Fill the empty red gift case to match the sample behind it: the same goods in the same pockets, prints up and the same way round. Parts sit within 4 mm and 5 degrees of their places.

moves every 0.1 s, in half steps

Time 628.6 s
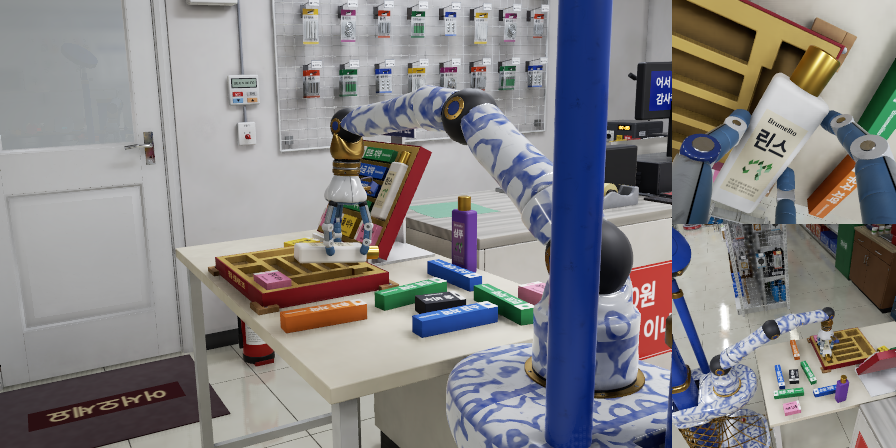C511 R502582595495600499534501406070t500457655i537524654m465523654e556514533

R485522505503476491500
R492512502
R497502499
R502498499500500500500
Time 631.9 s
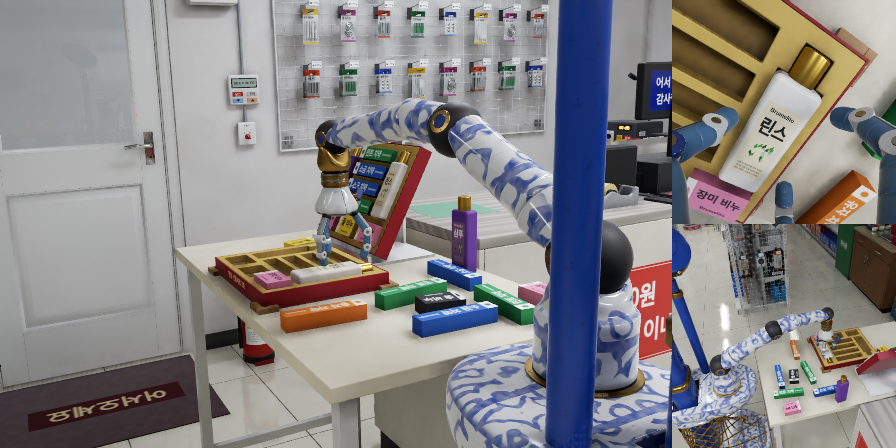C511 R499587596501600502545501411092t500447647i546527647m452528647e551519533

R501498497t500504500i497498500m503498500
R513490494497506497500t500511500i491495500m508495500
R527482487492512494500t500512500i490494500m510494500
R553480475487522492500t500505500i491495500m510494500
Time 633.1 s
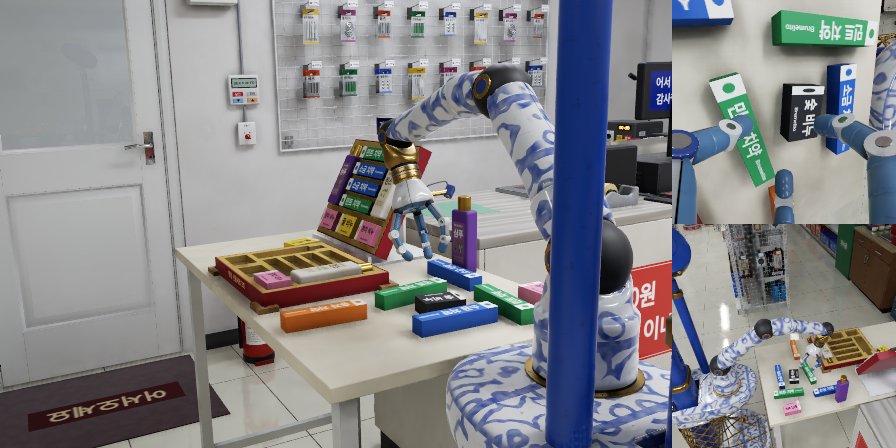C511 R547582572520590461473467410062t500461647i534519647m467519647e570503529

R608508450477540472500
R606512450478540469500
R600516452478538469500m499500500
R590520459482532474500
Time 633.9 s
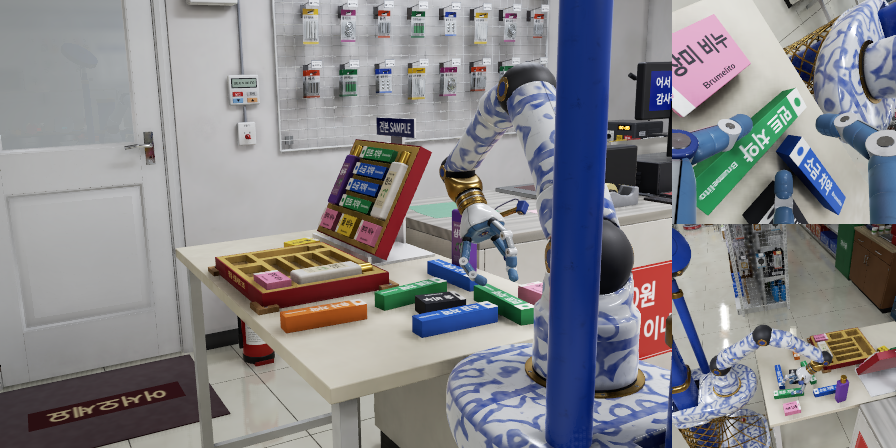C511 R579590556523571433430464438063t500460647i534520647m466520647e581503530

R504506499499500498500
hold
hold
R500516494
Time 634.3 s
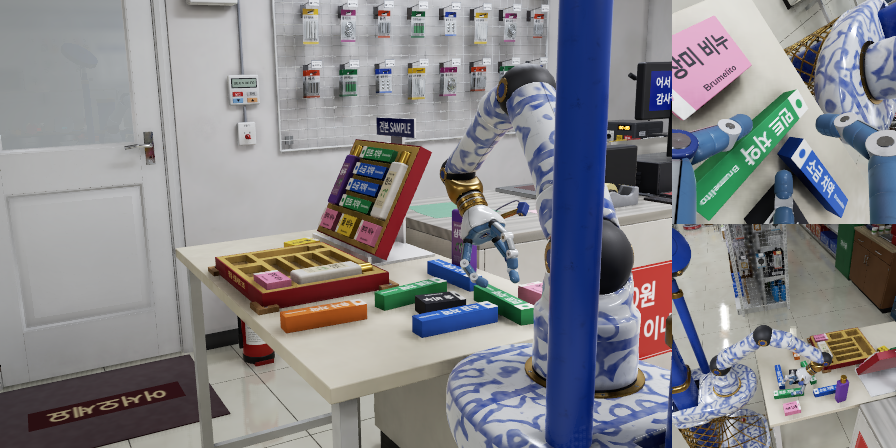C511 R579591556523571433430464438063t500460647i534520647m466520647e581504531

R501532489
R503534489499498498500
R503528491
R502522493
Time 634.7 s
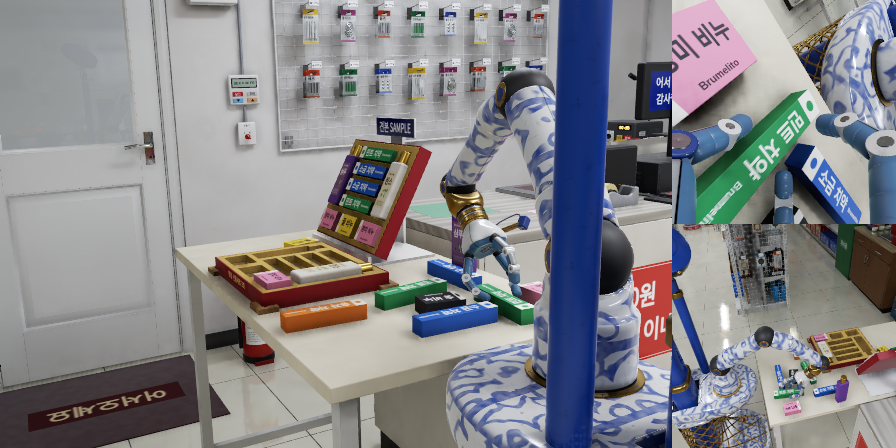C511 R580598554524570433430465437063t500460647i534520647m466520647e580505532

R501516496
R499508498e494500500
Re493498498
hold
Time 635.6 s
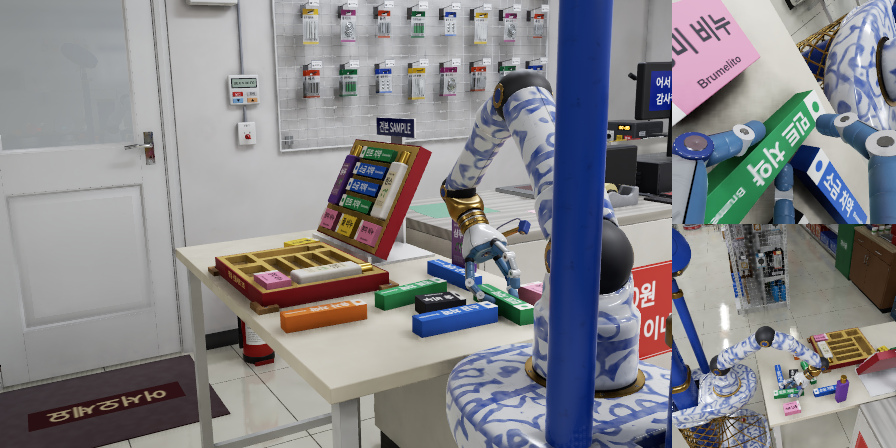C511 R580599553524570433430465437049t500473647i534520647m474515648e580506532

Rt500503500m505497499
Rt500504499m508496498
Rt500506498m510494497
Rt500507497m512492495
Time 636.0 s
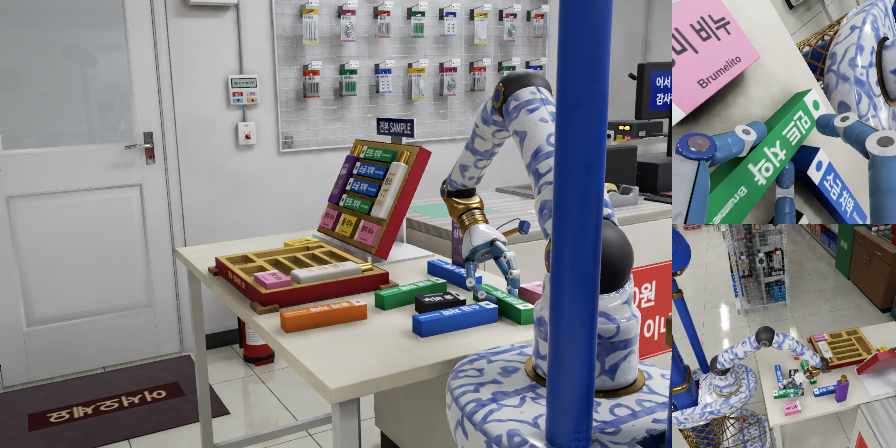C511 R580599553524570433430465437045t500474647i534520647m478515647e580506532

Rt500507496m511490494
Rt500508496m510488494
hold
hold
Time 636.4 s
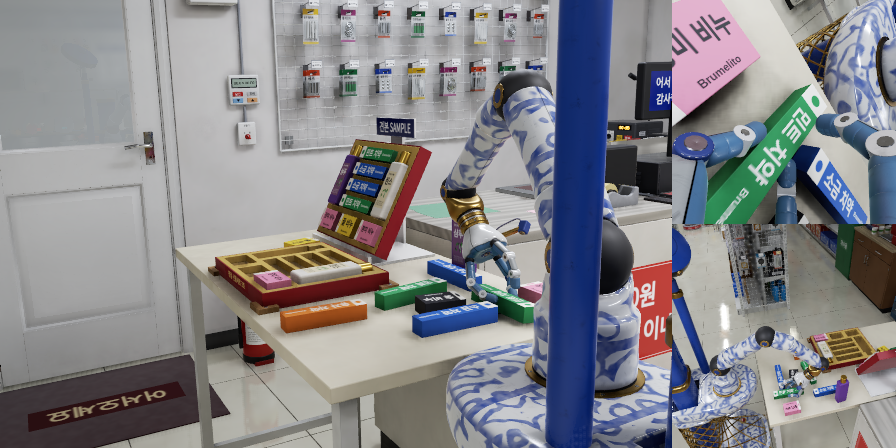C511 R580599553524570433430465437044t500474646i534520647m480514646e580506532

R500484500
R500466500500502500500
R494450506500508500500
R483440518500520500500
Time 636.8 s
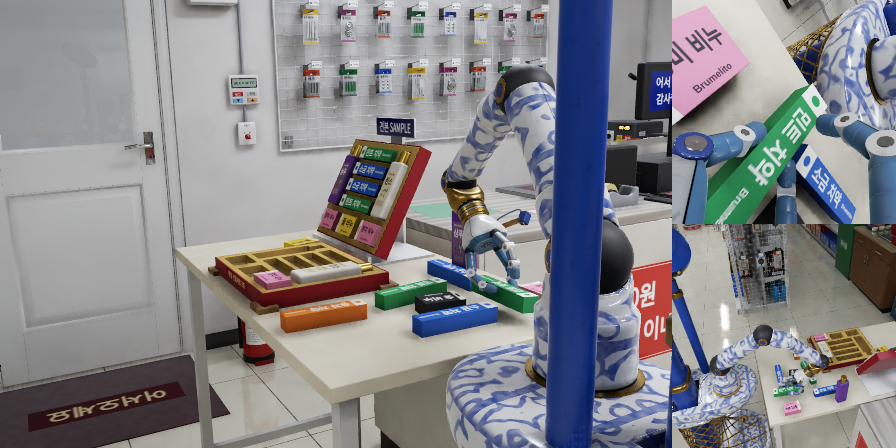C511 R579593554523571433429465439044t500474646i534520647m480514646e580503530

R466438538500538500500
R453444552498554501500
R447458558498564501500
R443468560499566503500
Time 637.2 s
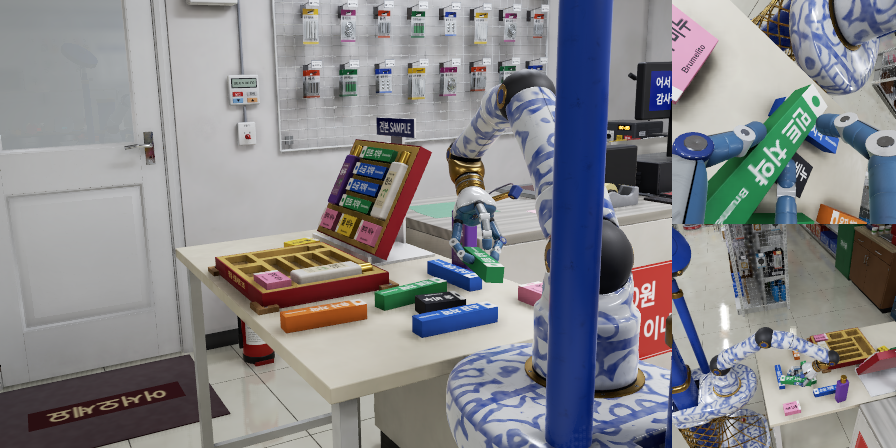C511 R571582562502571430414465463044t500474646i535520647m480514646e581507533

R444474562499566503500
R443480560498568501500
R443484558500568500500
R441486560501568502500
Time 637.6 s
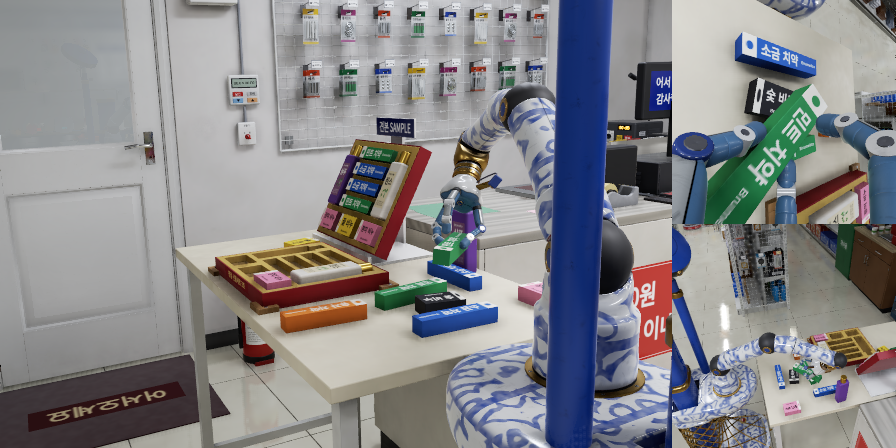C511 R556577577465571439407466514044t500474646i534520647m480514646e584512537

R441490560501568502500
R441492560501568502500
R441492558501568502500
R441494558501570502500
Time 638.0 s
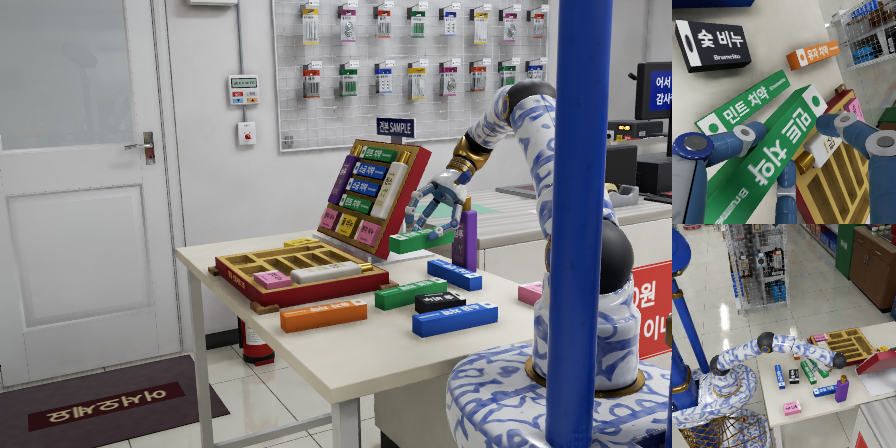C511 R542575591440571463425465556044t500474646i534520647m480514646e584509535

R441496558501570502500
R440498556500568500500
R438500557500568500500
R438502557502568499500
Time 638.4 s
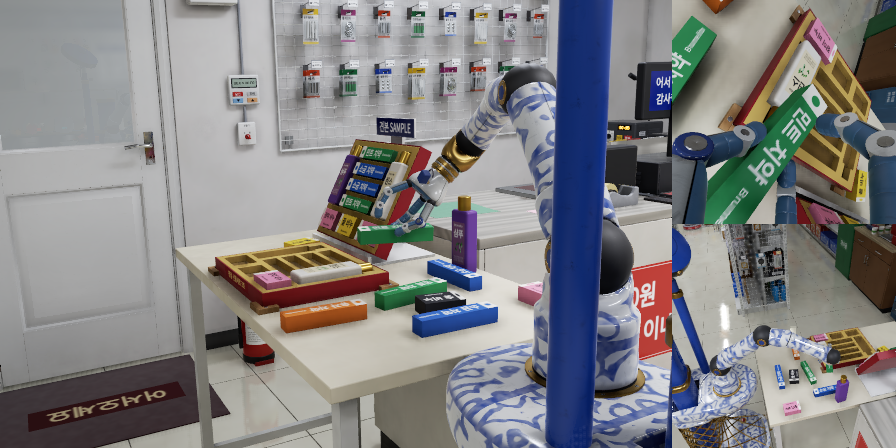C511 R531574603430571492456466583044t500474646i534520647m480514646e580503530

R438504557502568499500e457474469
R436506558502570499500e449480472
R434510556500570500500e444488475
R434512556500570500500e433498481
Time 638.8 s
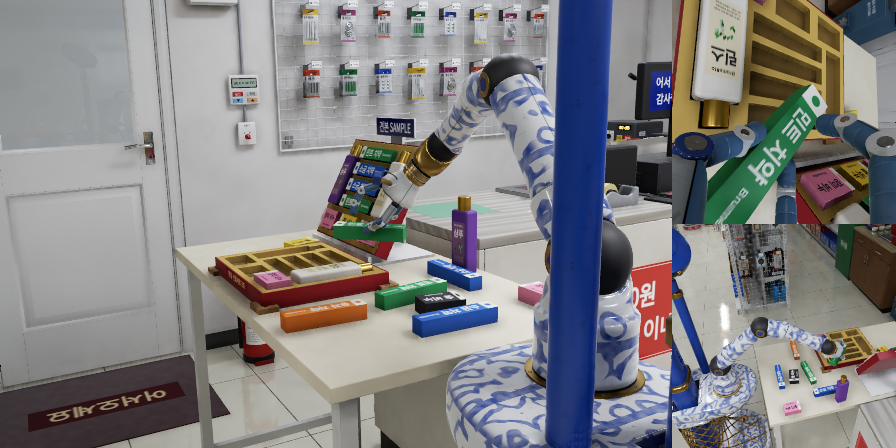C511 R516576618437571530506466594044t500474646i534520647m480514646e570500525

R434520558502570499500e418512486
R436524558501568497500
R442528549501562497500
R448530541502552499500
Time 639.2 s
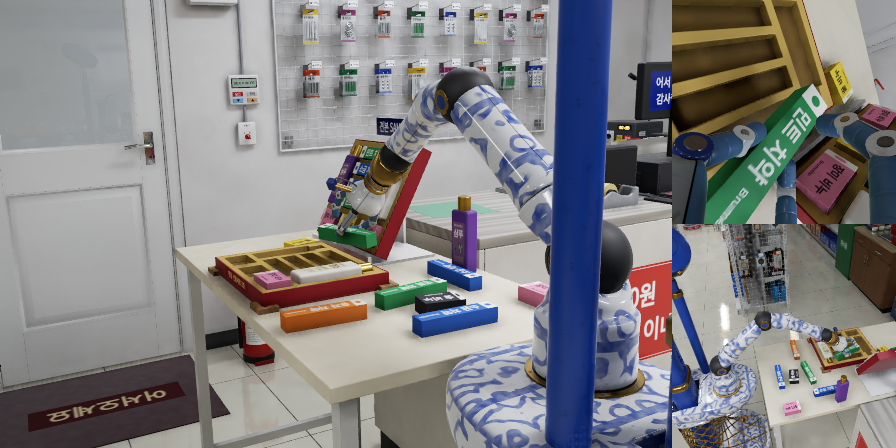C511 R505580629455572553544466583044t500474646i534520647m480514646e550506523

R463532528504536499500
R478530515504520499500
R492518507
R496508501502504499500
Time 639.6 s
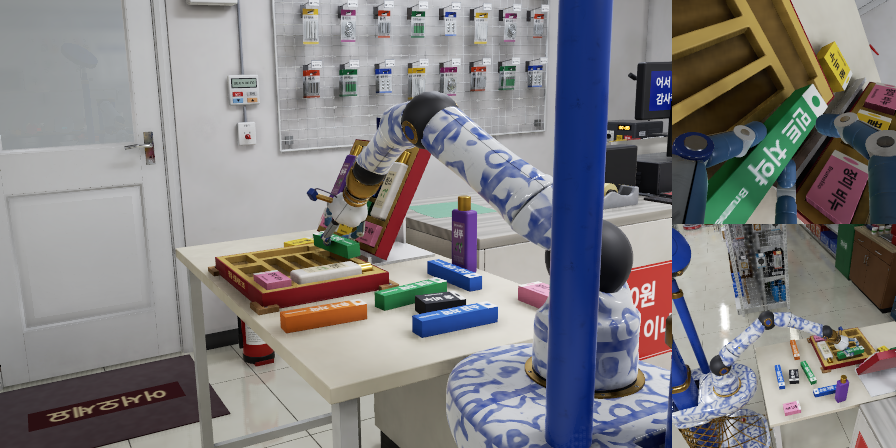C511 R498586635469571563562465570044t500474646i534520647m480514646e539514522

hold
hold
R508502498489508504500
R513506494479516507500
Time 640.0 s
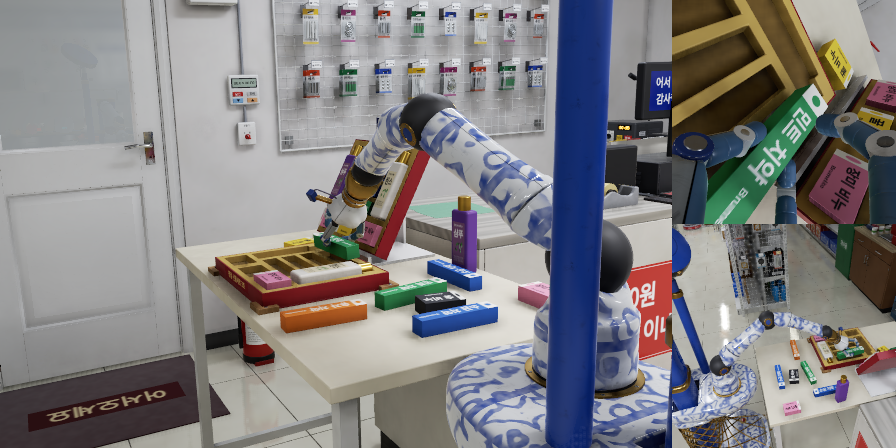C511 R498587635469571563563466569044t500474646i534520647m480514646e538515522

R508516493482512503500
R504522499
R500516506
R497506509
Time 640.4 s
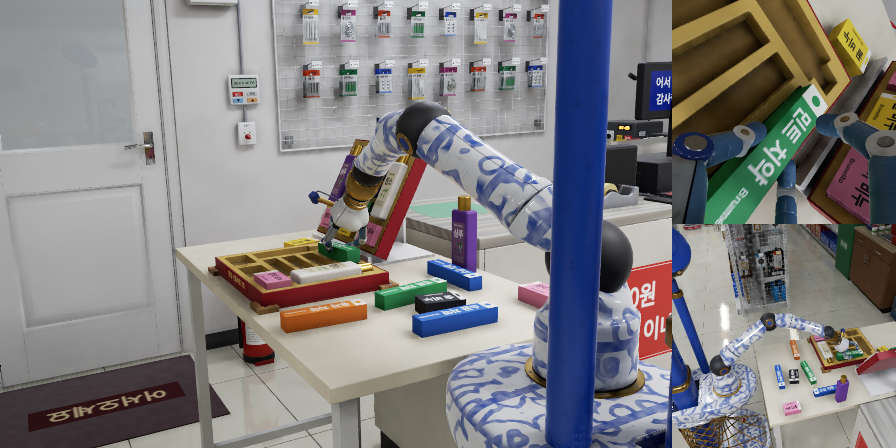C511 R500591635472577558569474568044t500474646i534520647m480514646e537518523

R496500508
R499500503503500501500
R501504497508500504500
R501506497510500505500
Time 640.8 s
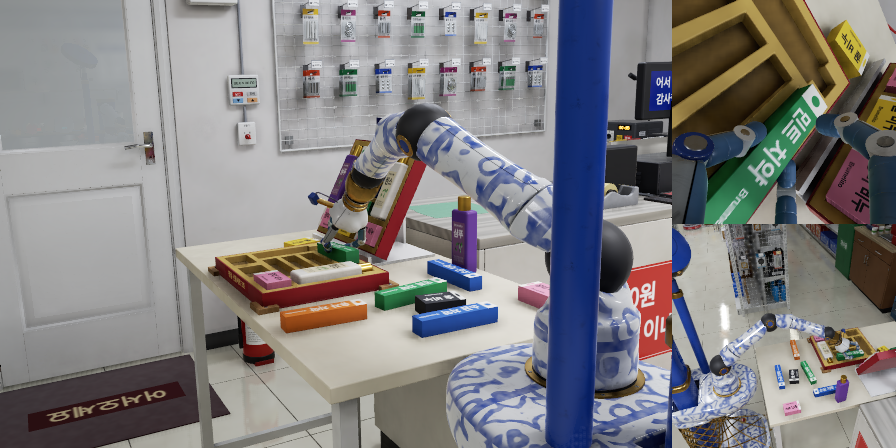C511 R500591635471575560569473567044t500474646i534520647m480514646e537518523

R503512495510500505500
R503518495
R503512497503500501500
R501504497
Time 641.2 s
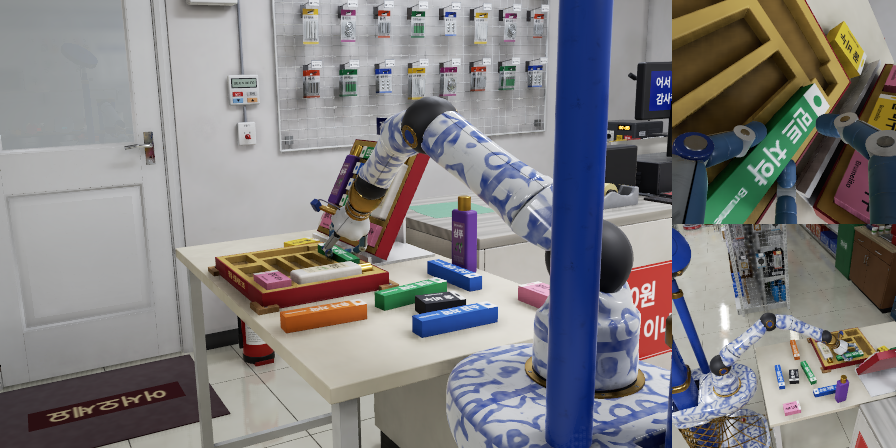C511 R500594634469571563570472566044t500474646i534520647m480514646e539516524

hold
hold
Rt500501500m499498500
R498498501m500499500
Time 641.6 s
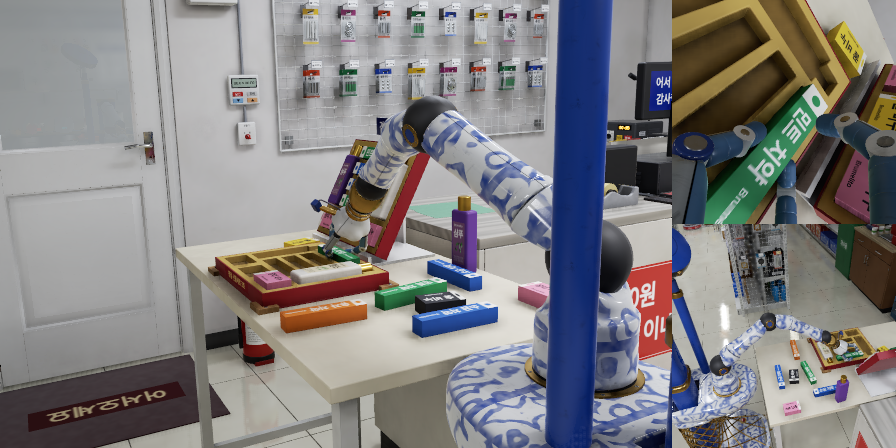C511 R500594634469571563570472566045t500474646i534520647m480514646e540516524

Rt500499500m499500500
R500498500i501501500
R501496502t500499500i502501500m499500500
R500492500t500498500i503502500m498501500
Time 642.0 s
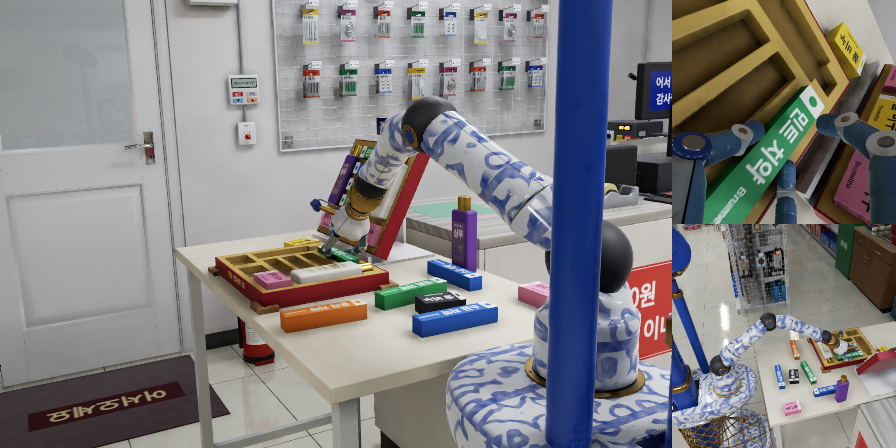C511 R500594635469571563570472566047t500472647i535520647m478515647e539516524

R500486500t500493500i506503500m494503500
R502480499t500489500i507504500m488506500
R500474500i504502500m489504500
R503470497i501500500
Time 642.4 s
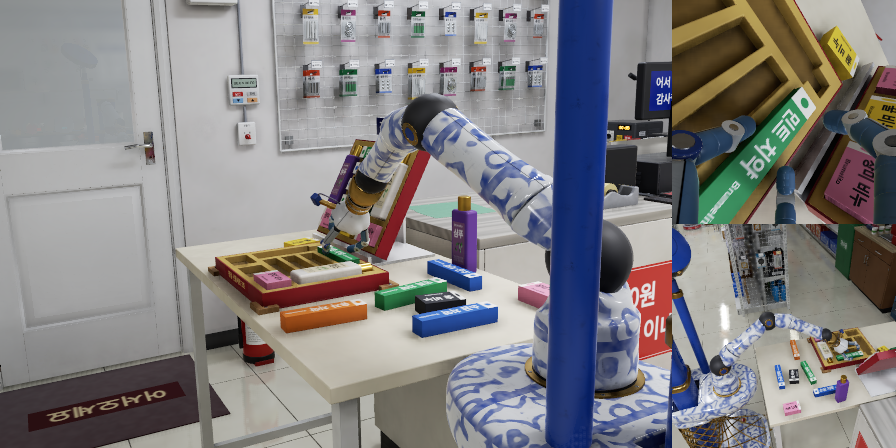C511 R500590635469571563570472566066t500462647i541524647m469520647e539514522

R524468488i498499500
R552468478502498499500i496498500
R582474468501498497500i496498500
R603484460501498497500i495497500
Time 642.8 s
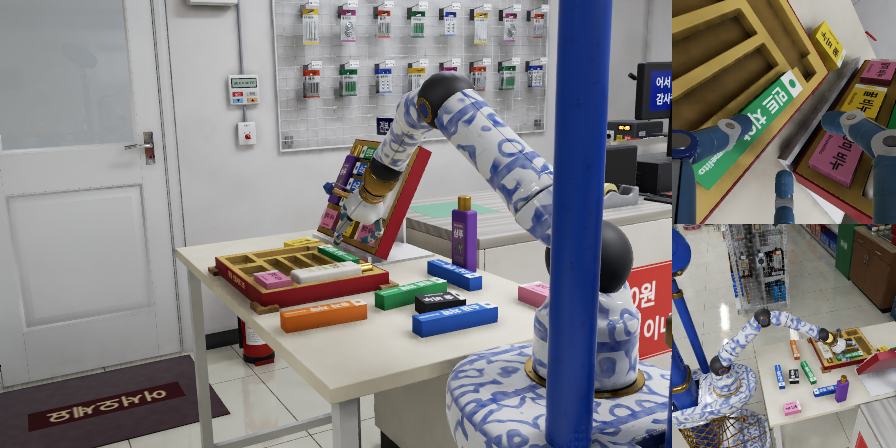C511 R510583630469571564569470566067t500460647i538522647m466520647e547504519

R612492455501496497500
R615496454501496496500e599444482
R615500454
R615506452499498498500
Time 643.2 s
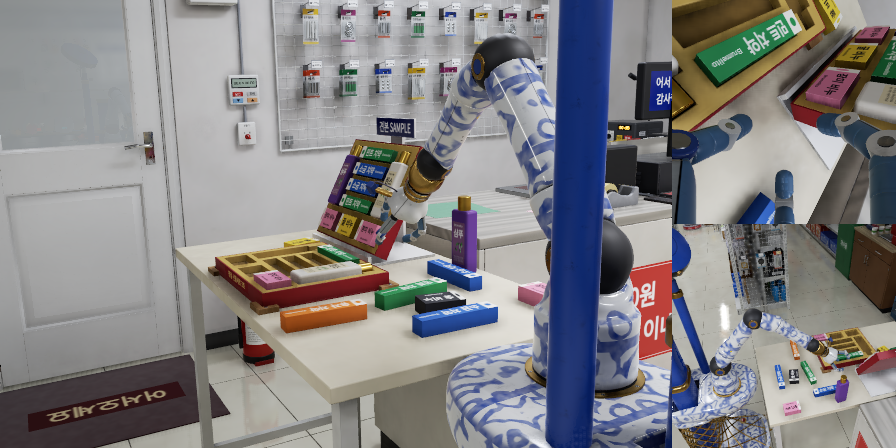C511 R534582620470570564567467567064t500460647i535520647m466520647e570491515

R615512454501498497500
R610514455501496497500e609486479
R598520459501496497500e556488476
R583526464501498497500
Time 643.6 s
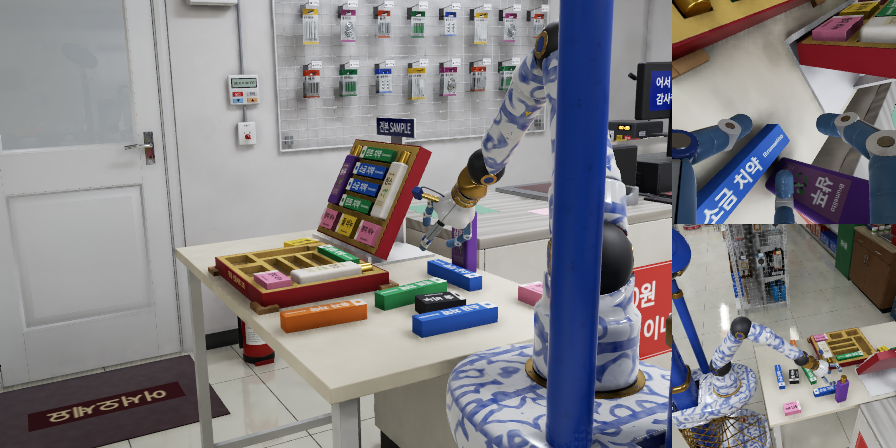C511 R555584611470571564565466568064t500460647i535520647m466520647e591487511

R558530478501498497500
R536530487
R515520495
hold
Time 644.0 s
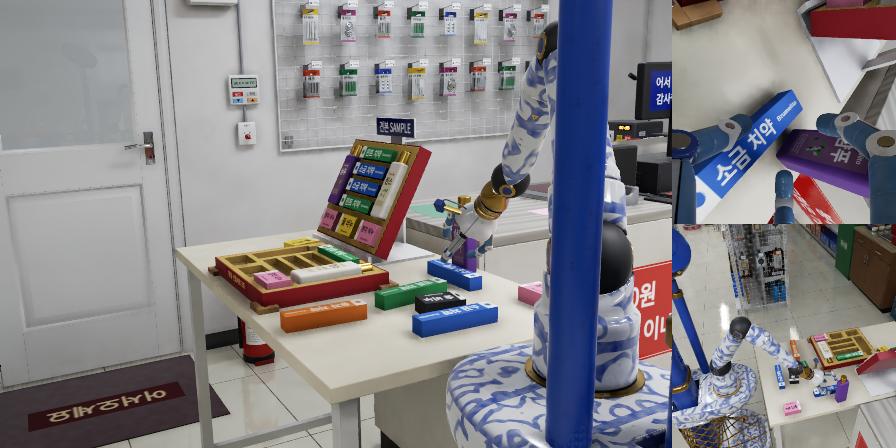C511 R566590606470571564563465569064t500460647i535520647m466520647e591487511

hold
R500500500
R500502500
R498516501
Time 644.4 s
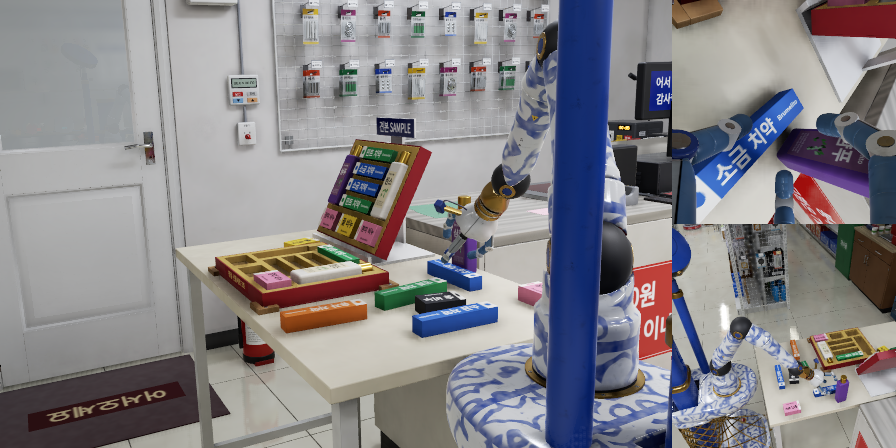C511 R566591606470571564563465569064t500460647i535520647m466520647e591487511

R496532501
R494538502
R495532504
R497524503
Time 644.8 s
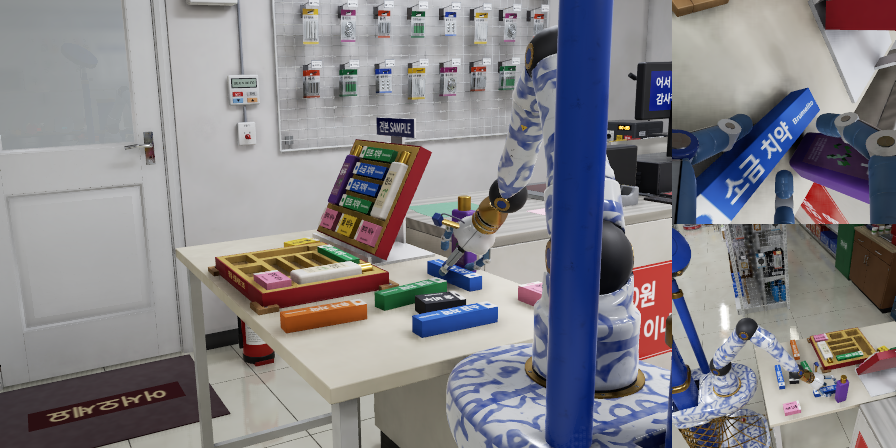C511 R565598607470571564563465569064t500460647i535520647m466520647e588490516

R499516503
R501508502
R501502502
R500500500
hold
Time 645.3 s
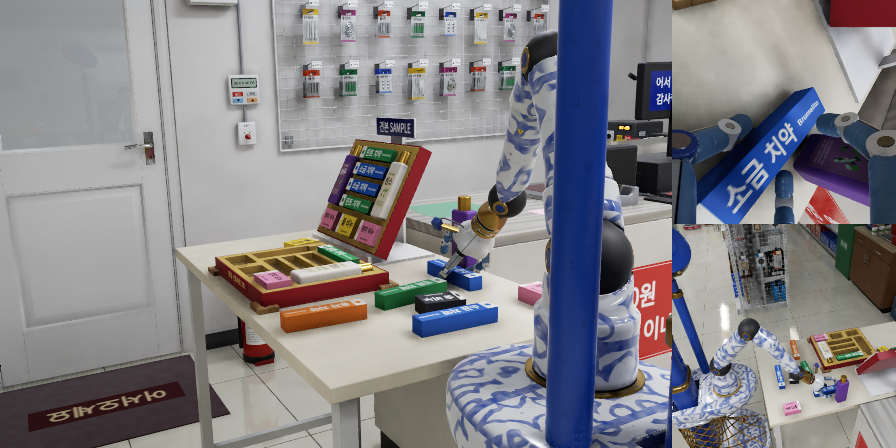C511 R564600607470571564563465569064t500460647i535520647m466520647e587492518

Rt500508500m507496500
Rt500515500m512493500
Rm512493500
hold
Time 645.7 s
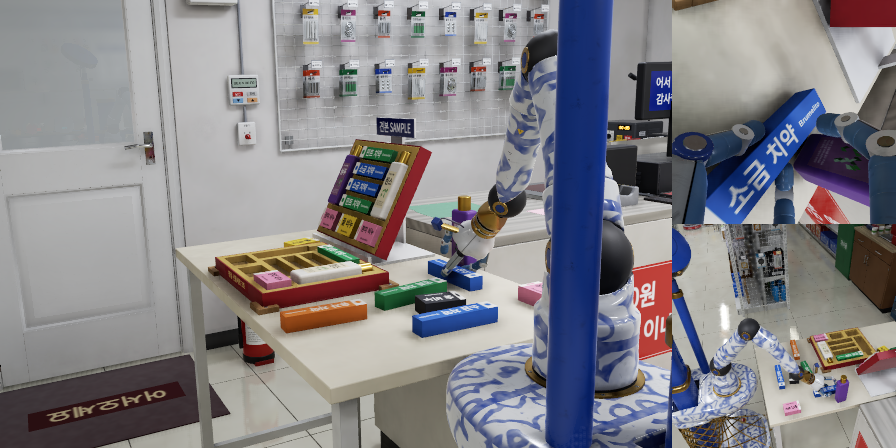C511 R564600607470571564563465569048t500473647i535520647m476514647e587491518

Rt500504499
Rt500505499m505496499
Rt500506498m507494497
Rt500507498m509492496
Rt500508497m511491495
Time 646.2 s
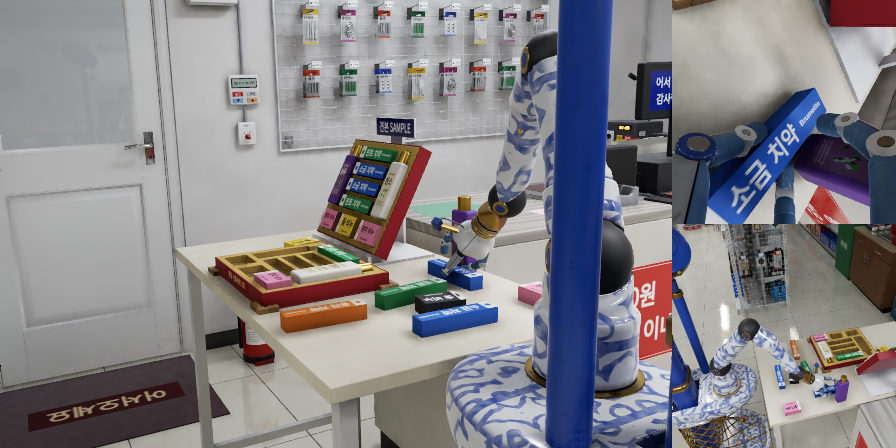C511 R564600607470571564563465569046t500475647i535520647m477514647e587491518

Rm512489494
Rt500509496m512488493
hold
hold
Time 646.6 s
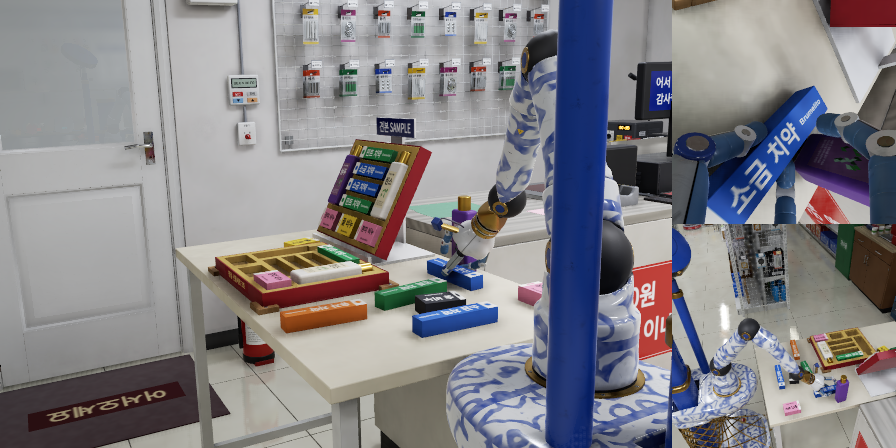C511 R564600607470571564563465569045t500474647i535520647m479514646e587492518

R500484500
R499466498
R501446489
R503434476e527468446
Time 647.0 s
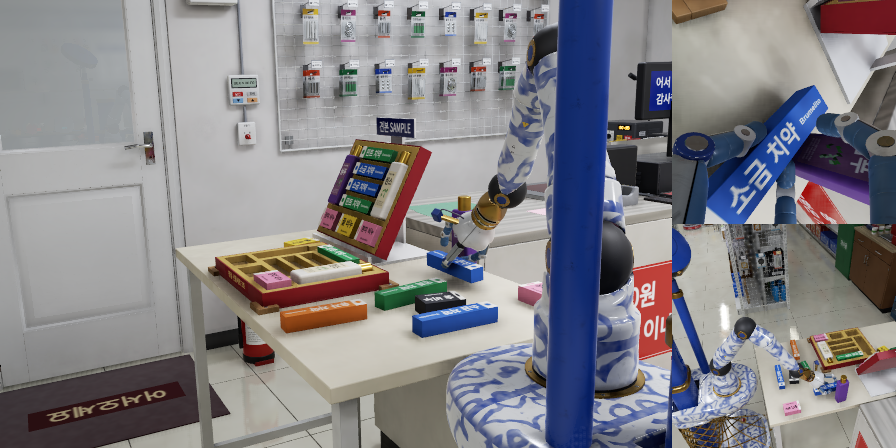C511 R564594606470571564563465569045t500474647i535520647m480514646e589488513

R510432445500498500500
R515440414
R516462403
R514482410
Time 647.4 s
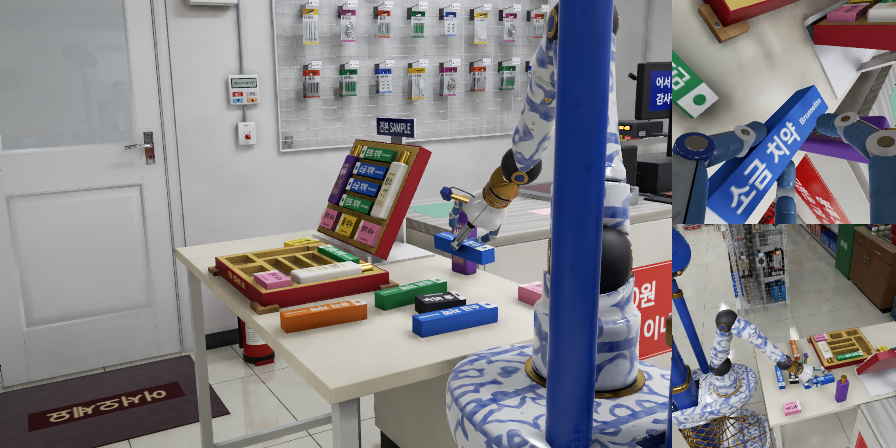C511 R567581591470570564563464569045t500474647i535520647m480514646e590479494

R511496434
R507500454
R504502478
R502500493
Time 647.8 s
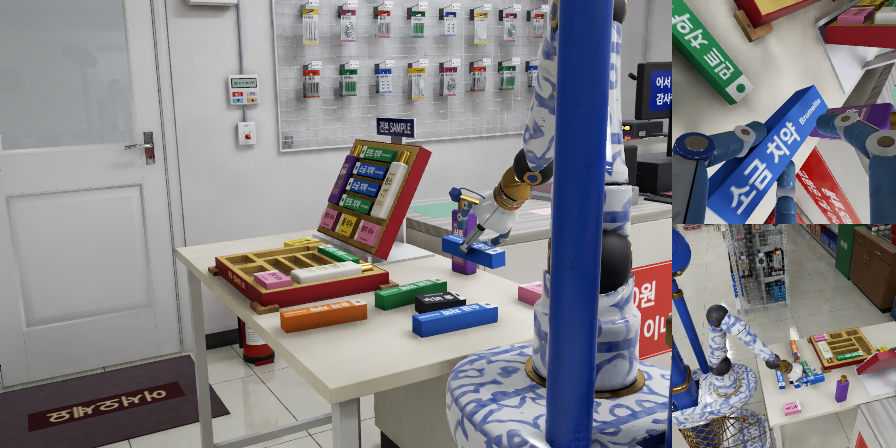C511 R569580580470570564563464569045t500474647i535520647m480514646e588477485

hold
hold
hold
hold
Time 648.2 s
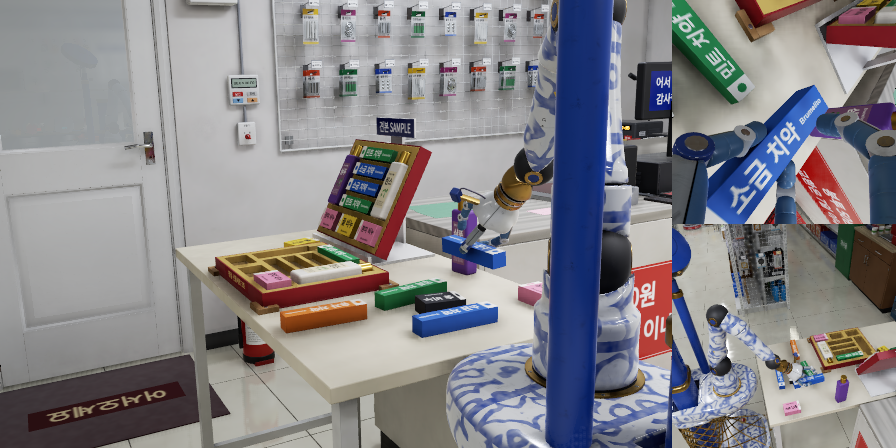C511 R569581580470571564563465569045t500474647i535520647m480514646e588477485

B500501499
B499503498
B498506496
R499500498 B496510493
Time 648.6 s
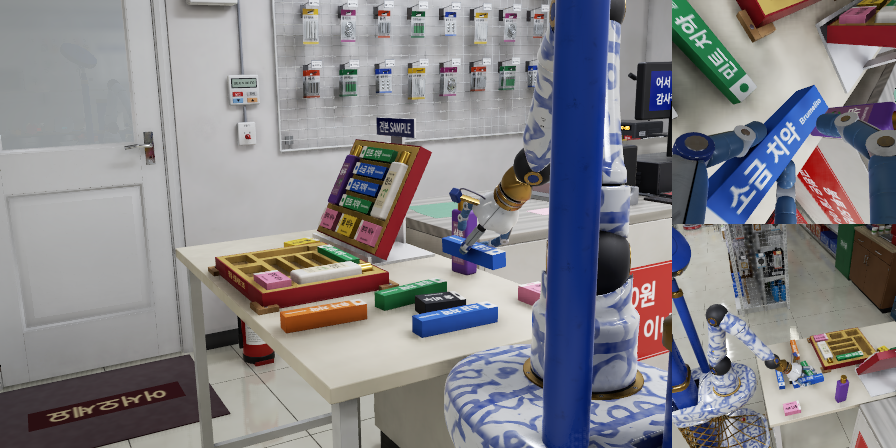C511 R569581579470571564564465569045t500474647i535520647m480514646e587477484

B495513491
B494516489
B493519486
B491522484
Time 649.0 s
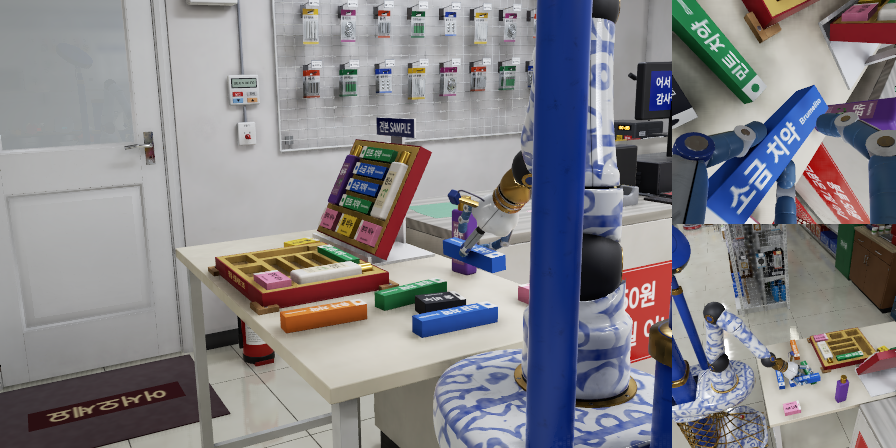C511 R568581574473571565566465566045t500474647i535520647m480514646e583477479

B490525482
B489528480
B488531478
B487533476
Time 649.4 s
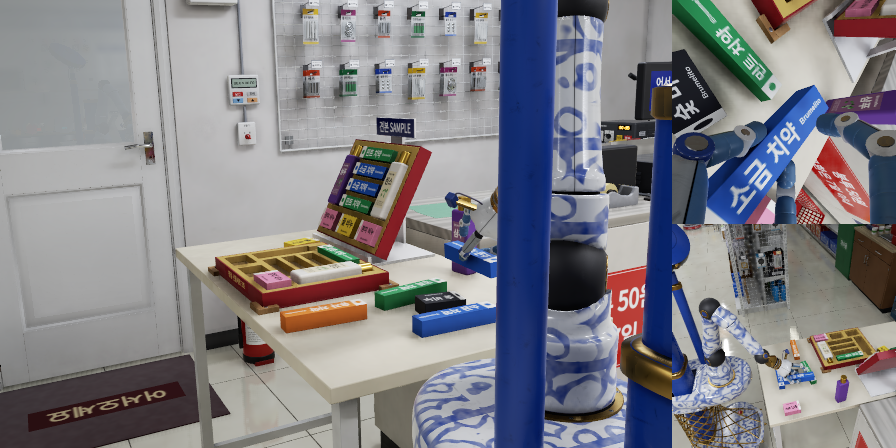C511 R567581566476571566569465563045t500474647i535520647m480514646e576477470

B487535474
B486538472
B485540472
B484542470
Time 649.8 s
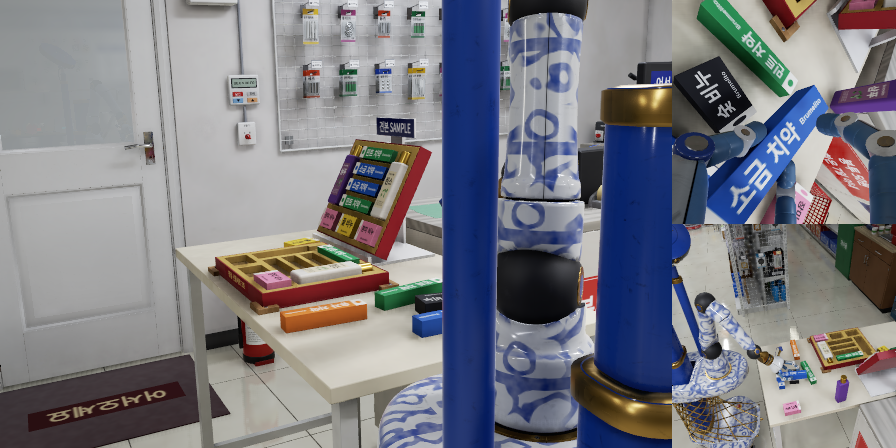C511 R564581554482571568575465556045t500474647i535520647m480514646e565477459

B484544469
B483545468
B482546466
B483546466
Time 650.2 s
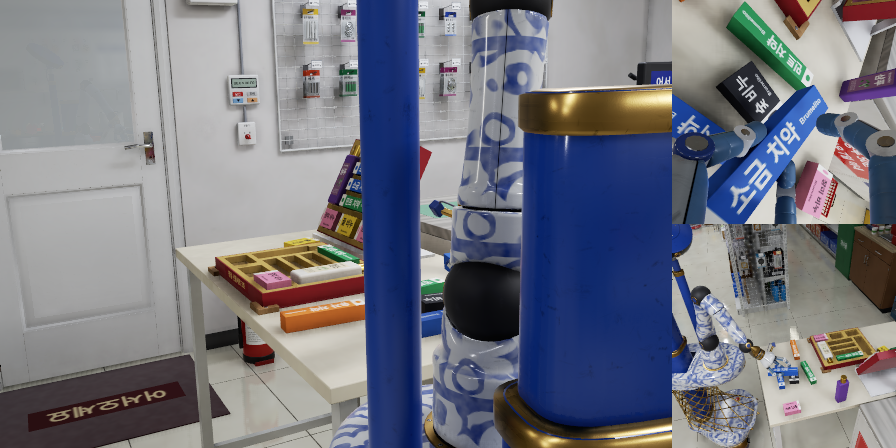C511 R559581541489571570580465548045t500474647i535520647m480514646e551477446

B482548465
B482549465
B482550465
B482549466
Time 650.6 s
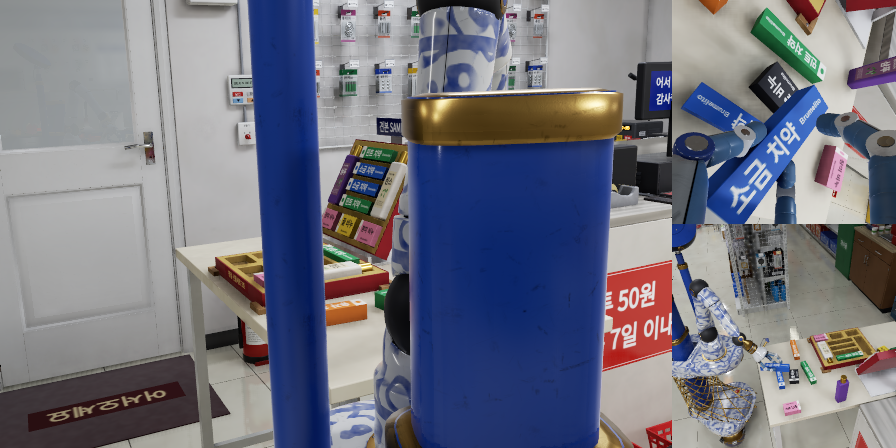C511 R553581530496571571584465541045t500474647i535520647m480514646e535477435

B482549465
B482549465
B482548465
B482547466
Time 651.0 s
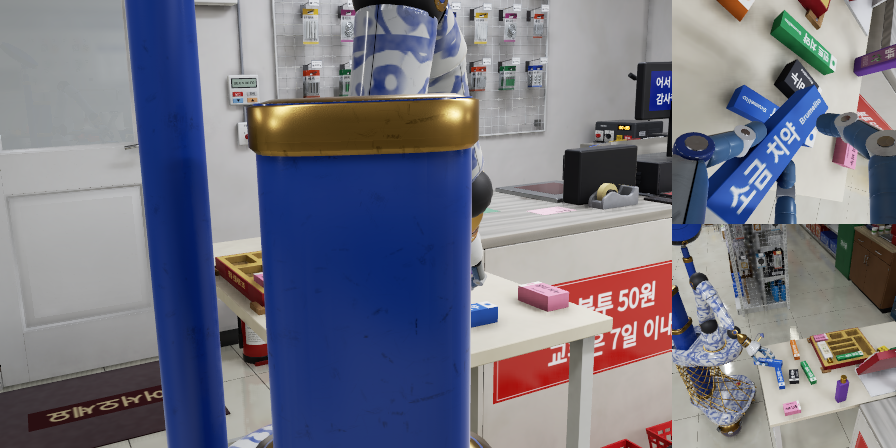C511 R545581516504571571588465530045t500474647i535520647m480514646e517477425

B483546467
B483545468
B483544468
B484542469
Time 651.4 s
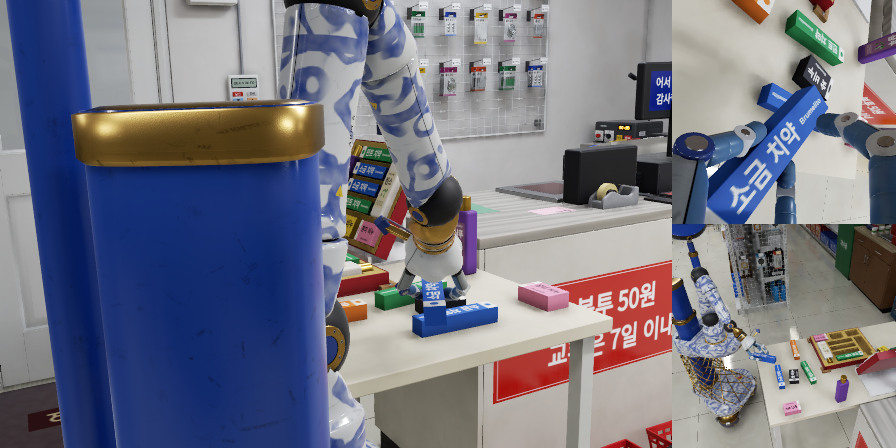C511 R537581505511571570591465521045t500474647i535520647m480514646e500477417

B485540472
R502500501 B486539473
B487536474
B487533475
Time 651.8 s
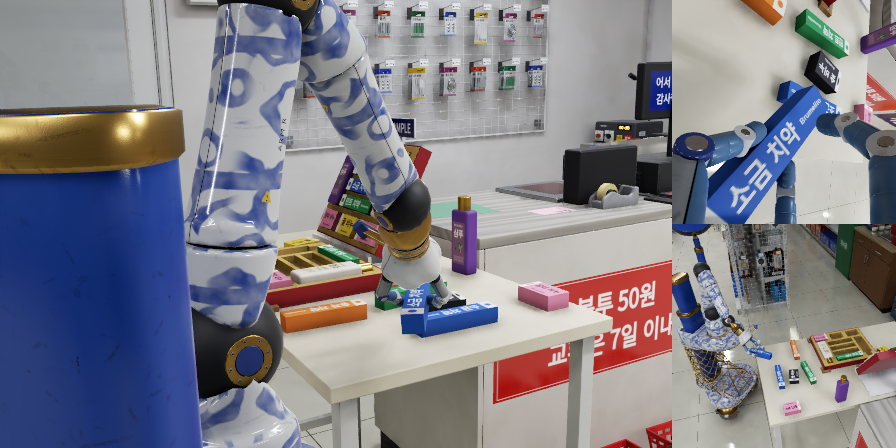C511 R530581498516571569592465515045t500474647i535520647m480514646e485477412

B488530478
B489529480
B490526482
B491522483
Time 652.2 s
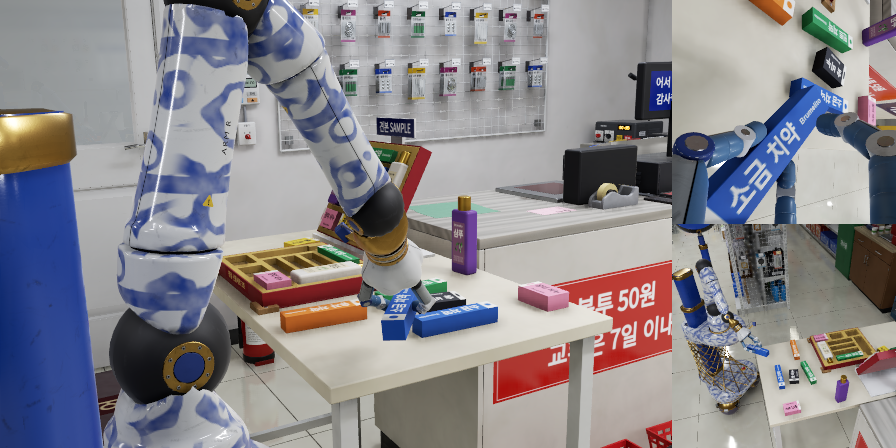C511 R523581491521571568593465508045t500474647i535520647m480514646e473477409

B493519486
B494517488
B495513491
B496510493
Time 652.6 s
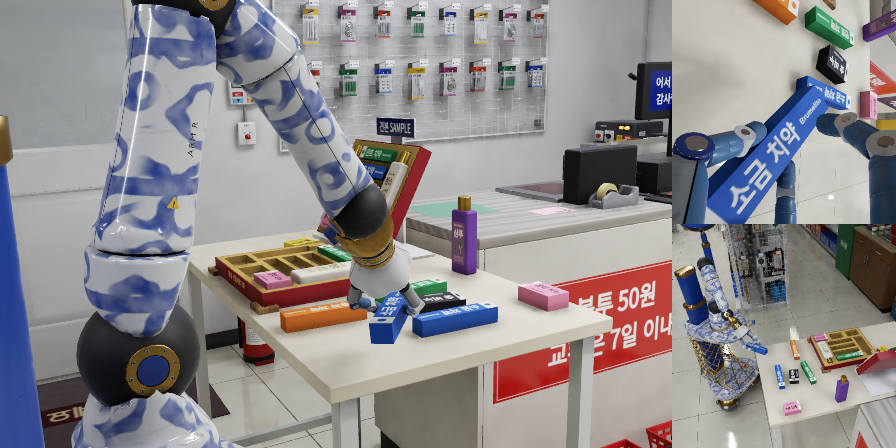C511 R519581488523571567593465505045t500474647i535520647m480514646e467477408

B497507495
hold
B500502498
B503506495
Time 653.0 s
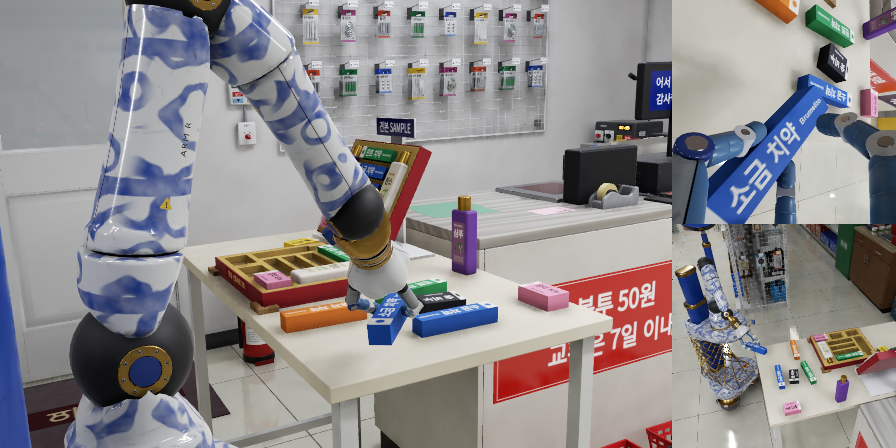C511 R519581488524571567593465504045t500474647i535520647m480514646e465477407

B507512491
B510517487
B513523482
B517529478
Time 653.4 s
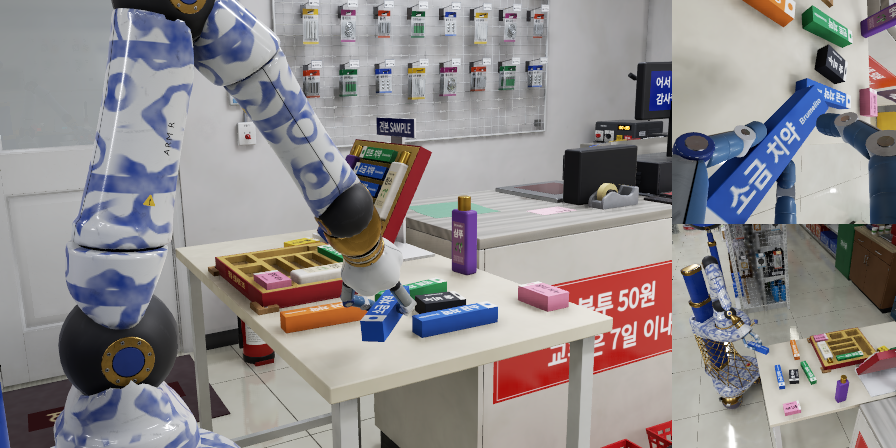C511 R517581491526571566594465501045t500474647i535520647m480514646e460477413

B521534473
B523538470
B526544466
B529548463
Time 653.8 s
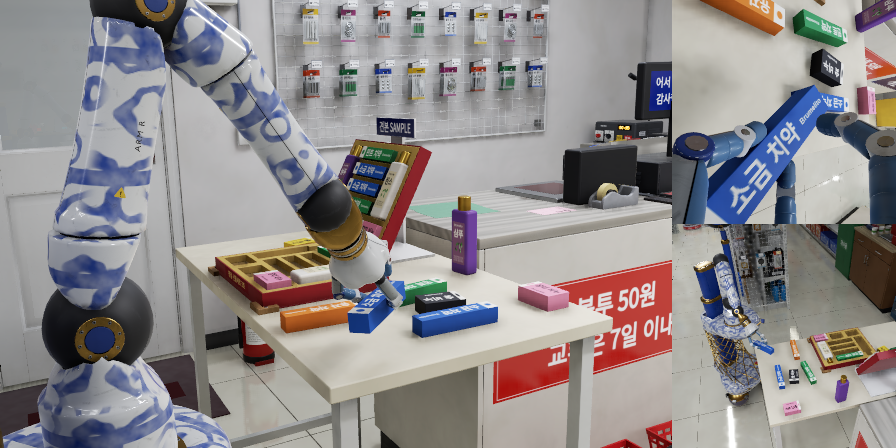C511 R514581500533571563593465491045t500474647i535520647m480514646e451477426

B531551460
B533554458
B535557455
B537559453
